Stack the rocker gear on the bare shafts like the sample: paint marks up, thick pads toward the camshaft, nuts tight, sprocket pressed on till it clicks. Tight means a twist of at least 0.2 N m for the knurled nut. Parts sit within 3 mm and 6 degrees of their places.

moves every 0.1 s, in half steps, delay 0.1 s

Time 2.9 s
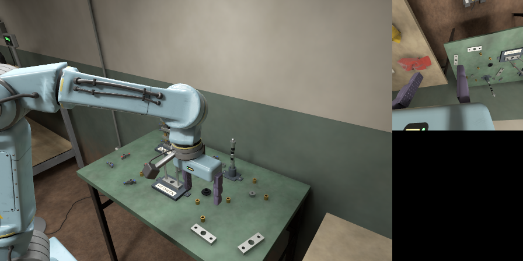C528 R491603369500600499423500564072e411536358

hold
B505500500
B517500500
B530500500
B535500500
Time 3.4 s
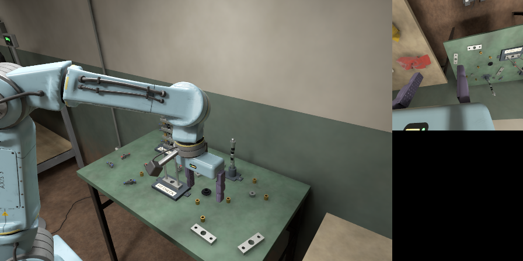C528 R495603374500600499423500564072e415536363

B527500500
hold
hold
hold
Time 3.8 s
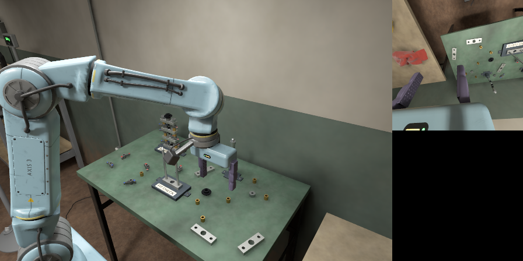C528 R499603379500600499423500564072e420536369

hold
hold
hold
hold
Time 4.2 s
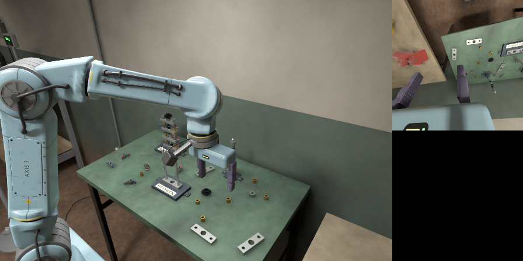C528 R499603379500600499423500564072e419536368

R504502497498500499500
R509504495497498496500
R517506492494498495500
R523508489492498494500
R531512486491496491500
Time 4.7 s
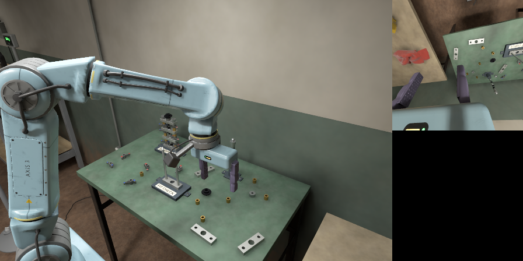C528 R502604378502600496422505563072e421537369

R537512482487494490500
R544512481484492486500
R551514482483490485500
R554514479482490483500e525510523
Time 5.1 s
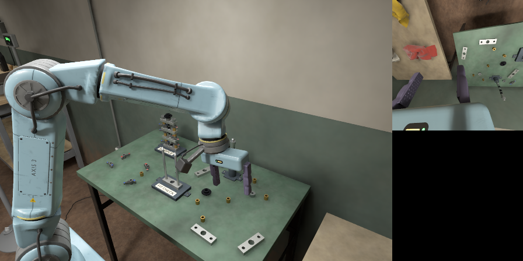C528 R510606374511598486420517557072e426538372

R561512478478488481500e525512527
R565510480476486480500e527512526
R571510480474482479500e530514525
R574506484473480477500e531516528
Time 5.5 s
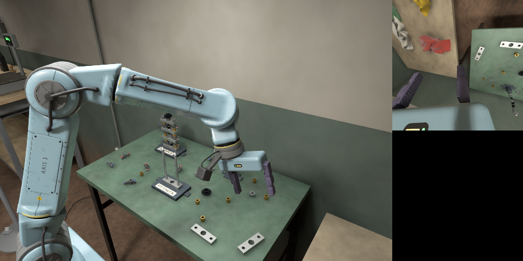C528 R524609369526592472418537545072e432541377

R577504487473478477500e531518532
R580502495471474477500e532520535
R581500502469472477500e531522537
R581498511471468477500e530526539
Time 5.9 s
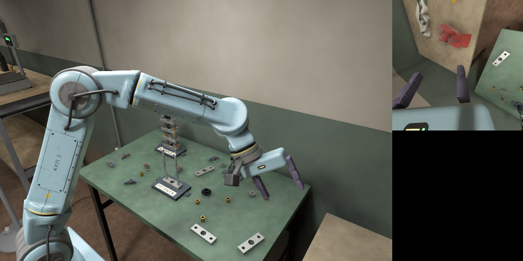C528 R541610367547579461420557520072e440546385

R577496519471466477500
R579496530468462478500
R574496541469458481500
R569498550470456484500
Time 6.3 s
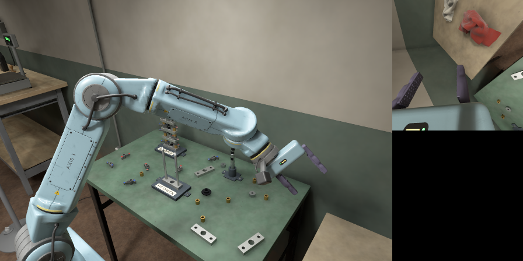C528 R558609372568561460429569484072e446552393

R562502560470454484500
R556506573469452486500
R547512579469452490500
R540518585470452493500
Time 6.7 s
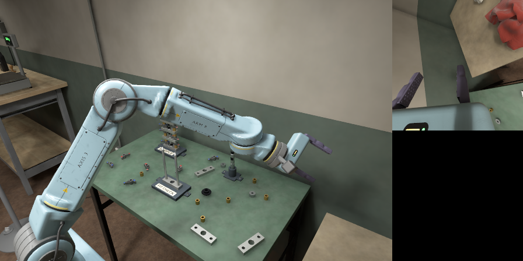C528 R571610386585546475448567447072e451560403

R531524590470450497500
R520530593471450500500
R511536589472450502500e510542549
R501544591471452504500e506544549
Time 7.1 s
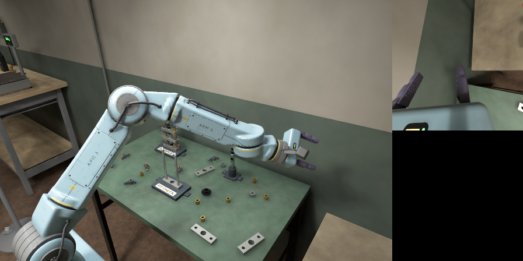C528 R577616406591543499474553419072e454569413

R493548585472454509500e506542545
R487550580473456510500e504540539
R482552571474458512500e503538537
R476558566474460514500e501540536
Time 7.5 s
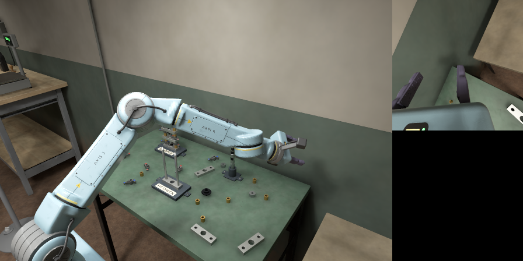C528 R575627424584551520502533406072e454578423

R471556557474464514500e498536532
R468554549476468513500e497534530
R467550542478470514500e496532527
R468548536478472514500e497530525
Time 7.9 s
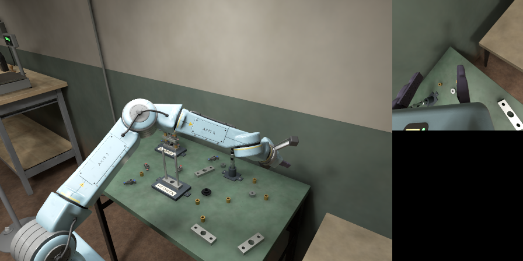C528 R569639436571564529525516404072e454585430

R469544528480476515500e497526521
R470538521482480514500e498524519
R472534518483482512500e496522518
R476530513486486511500e498518514
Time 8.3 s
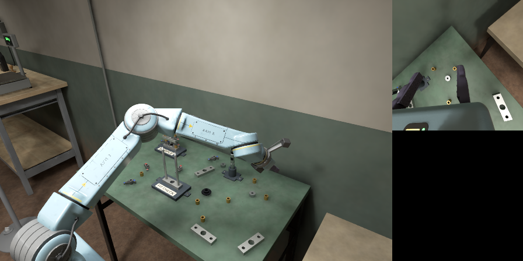C528 R562648441558575530541505409072e453591434

R482524509489488508500e498514510
R486518507490490507500e498512508
R489512506493494506500e497510505
R494506504496498503500
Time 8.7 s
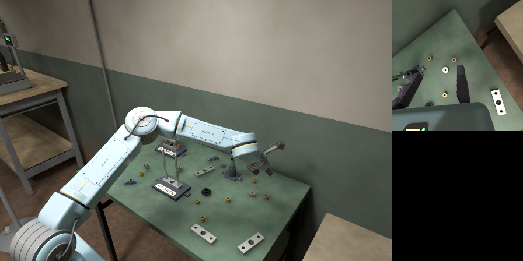C528 R558653443551581528548501412072e452593436

R497502501
hold
hold
R505500503500500500462
R509506509
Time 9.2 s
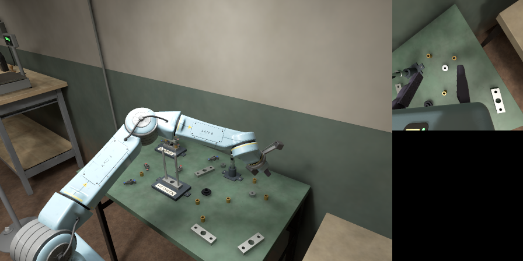C528 R557653444550582528548500412072e452594436

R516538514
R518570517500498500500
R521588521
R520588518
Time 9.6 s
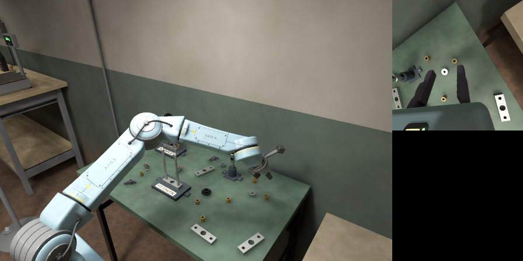C528 R561664447550582528549500413034e457603437

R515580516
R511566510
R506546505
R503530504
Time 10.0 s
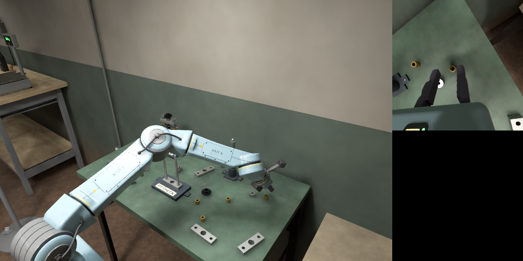C528 R564680450550582528549500413034e461613437

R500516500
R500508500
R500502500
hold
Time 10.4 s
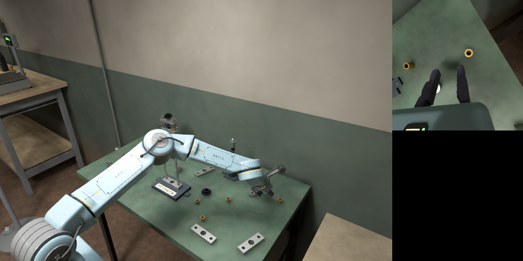C528 R564683450550582528549500413034e462614437

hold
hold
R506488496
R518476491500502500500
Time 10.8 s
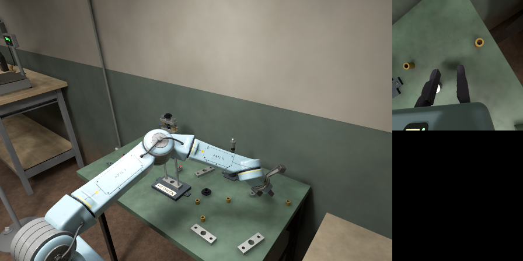C528 R565683450550582528549500413034e462614437

R538480480500506500500
R554492474499508502500
R555502473499506502500
R547506476500506500500
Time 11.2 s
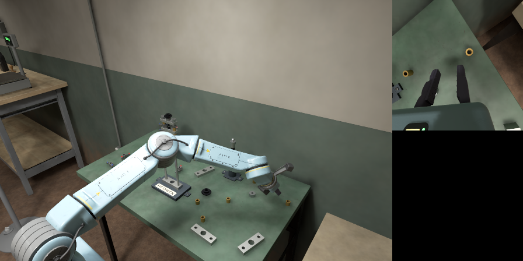C528 R574679445550582526545500411034e470617431

R529512485
R514518493
R503512499
R500506500
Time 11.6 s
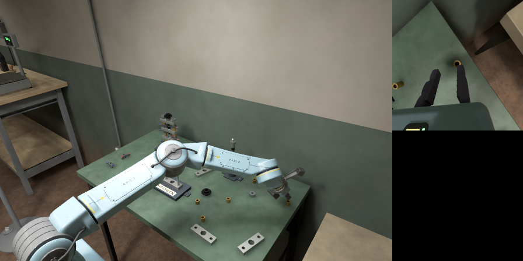C528 R579682442551582525544500410034e473620428

R500502500
hold
hold
hold
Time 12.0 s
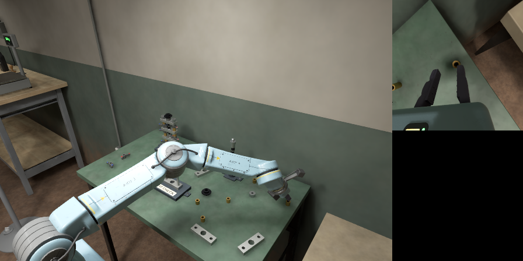C528 R579683442551582525544500410034e473620428

R512510499500500500494
R523522498
R520532496
R507530499501500498500
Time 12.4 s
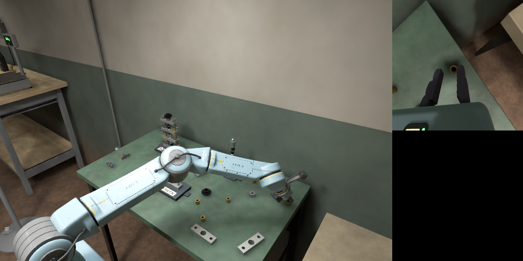C528 R582687442551582525543500410028e477625425

R502526501
R500520500
R500510500
hold
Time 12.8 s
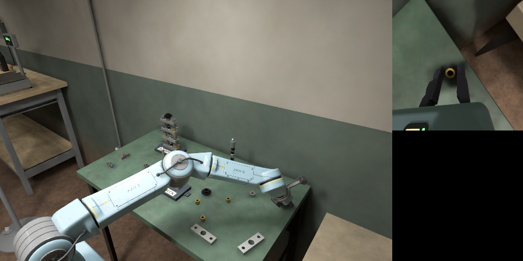C528 R582691442552582525544500410028e477628425

hold
R500500500500500500472
hold
hold
hold
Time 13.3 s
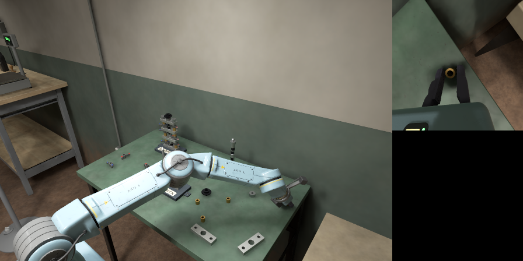C528 R582691442552582525544500410016e477628425

hold
hold
R498496499
R497480501e495492506
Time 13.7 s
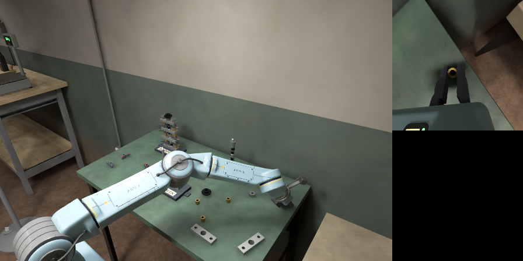C528 R582691442552582525544500410016e477627425

R492460503e489474510
R465444508500498500500e466448530
R436438514500492500500
R415438522498488499500
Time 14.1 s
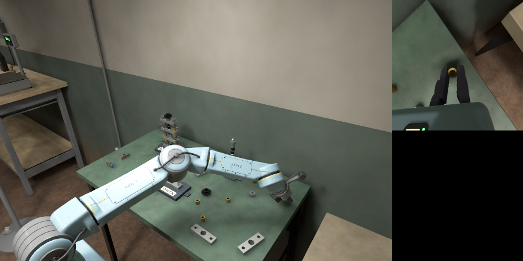C528 R577682443552582526545500411016e470617431

R404446521499484502500
R398452525499482502500
R396452524499480502500e417428532
R393454525499478502500
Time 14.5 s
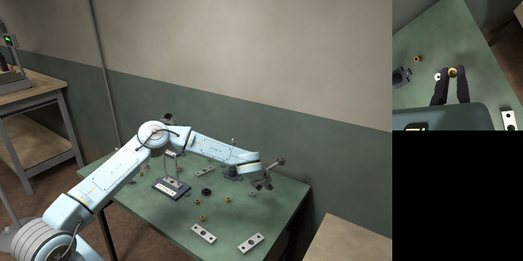C528 R556670448548582532556500417016e452600439

R393454525497476501500
R393454525498476499500
R393454525500476500500
R394454523499476502500e419440498
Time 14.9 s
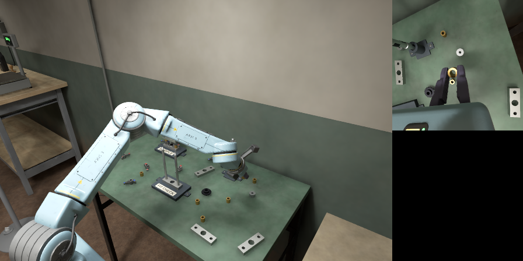C528 R533660454542582540569500428016e434585441

R396454524499476502500e419444493
R394454528500476500500e417444488
R393452525500476500500e416446481
R396454524499478502500
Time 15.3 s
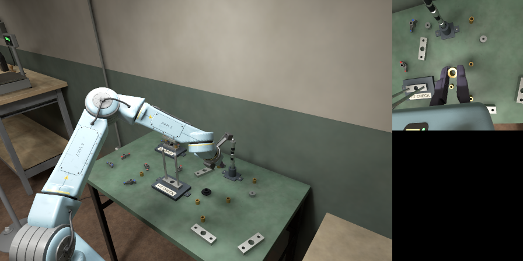C528 R510649460534582547581500442016e416572439

R396454524499480502500
R396456524498482499500
R397462522498484499500e415462469
R409474519499488502500e426474474
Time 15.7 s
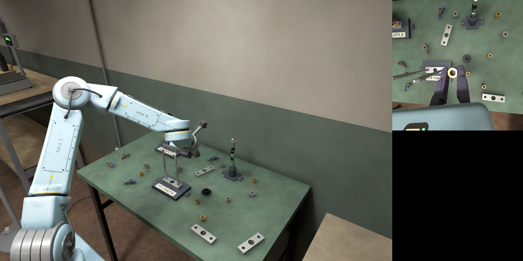C528 R488640465527582551589500454016e398562432

R423484517499492502500
R449500514
R472512507
R488514503
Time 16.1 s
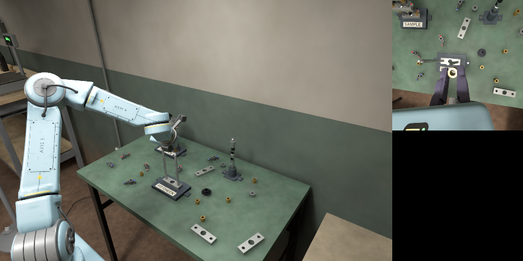C528 R474637468524582552591500458016e389560429

hold
hold
R499500502
hold
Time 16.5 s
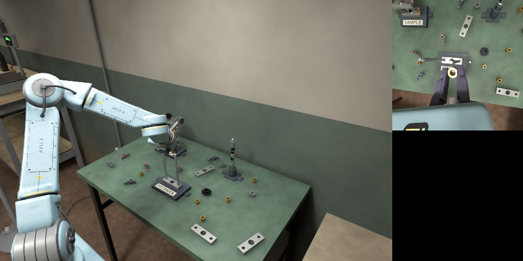C528 R472639468524582552591500458016e388561429

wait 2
R501500503
R501500507
R502500510
R502500510
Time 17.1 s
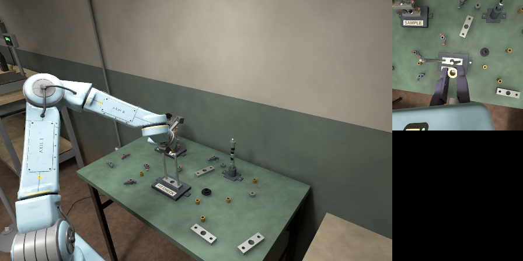C528 R472639469524582552591500458016e388561430

R500500509
R499500511
R501502512
R501504512
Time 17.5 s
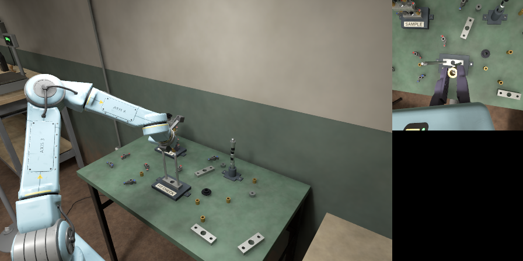C528 R473639472524582552591500458016e388562430

R500506509
R500508504
R502510501
R500510500
